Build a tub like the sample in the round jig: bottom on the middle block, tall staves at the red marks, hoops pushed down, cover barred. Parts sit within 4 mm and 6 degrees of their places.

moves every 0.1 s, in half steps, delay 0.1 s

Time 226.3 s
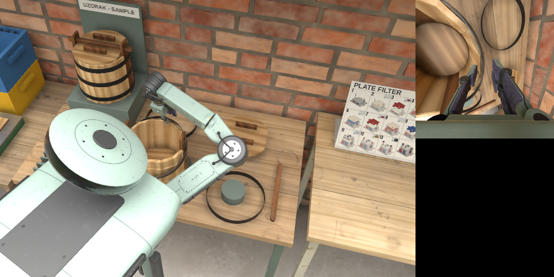C549 R472794529514594530542467584034e531757453

R550444457493522556500
R578462465491524566500
R607478474490526569500
R619490479492524567500
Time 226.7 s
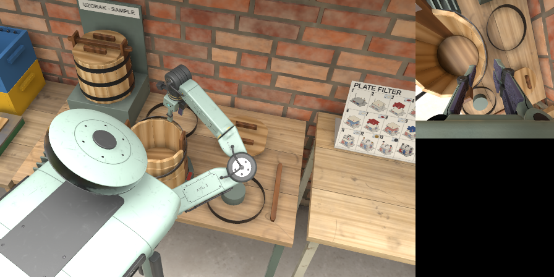C549 R481783520484595527561488578036e539766440

R610496472492526567500
R584498460492526570500
R546498440490526572500
R513498420492526573500
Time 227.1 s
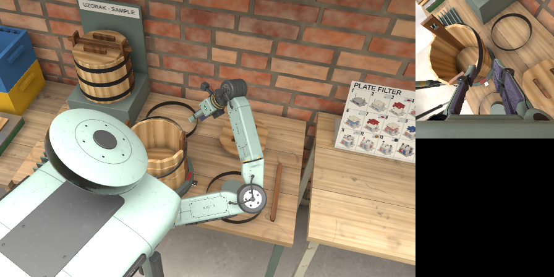C549 R502781514446579528571525566036e547787426

R481500401492528573500
R460506392490526572500
R458528399490524569500
R470554413491522566500
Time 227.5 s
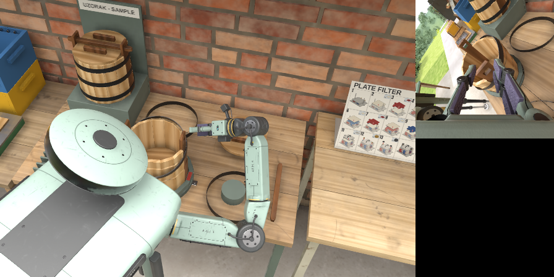C549 R500781495420545539559563550036e545813404

R485588431492522562500
R500612448494518555500
R507622465495516546500
R506616476494512539500
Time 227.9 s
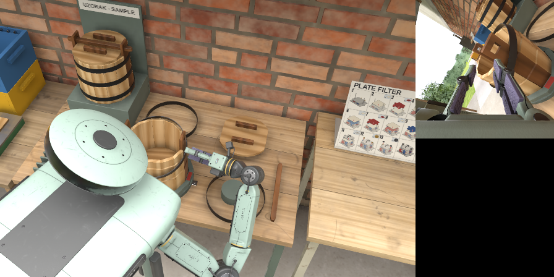C549 R497797481415510551534585540036e523849385

R490582495494508526500
R477548510496504514500
R476520512
R490506506497500500500
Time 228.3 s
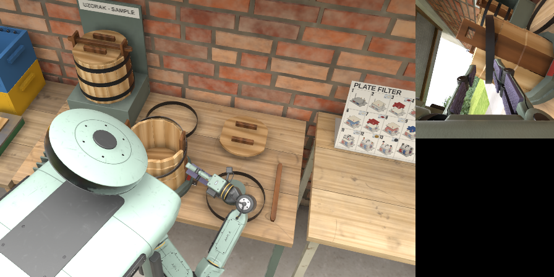C549 R495814479418492557516592536036e498869385

hold
hold
hold
R491506508502500499500
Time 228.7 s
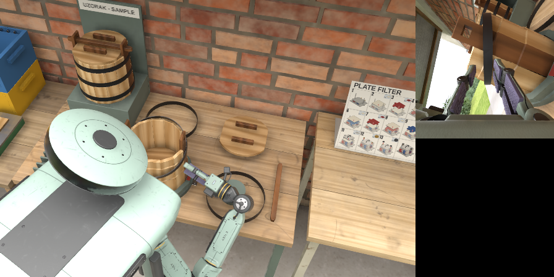C549 R494815480418493557516592535036e497870386

R482512513503502500500
R477512517
R477508517
R480502514
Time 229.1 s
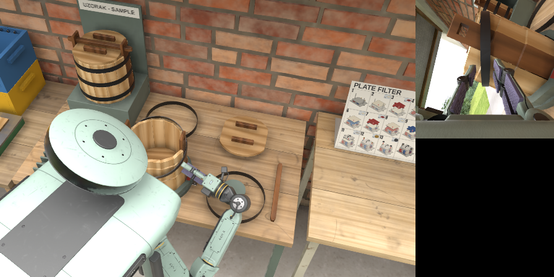C549 R491817482419492558516592536036e494872387

R485500510
R491500505
R497500503
hold
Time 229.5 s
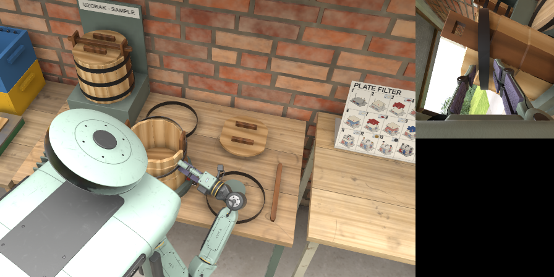C549 R488817484419492558516592536036e493873388

R500500500502500499464
hold
R498500501500500500500
hold
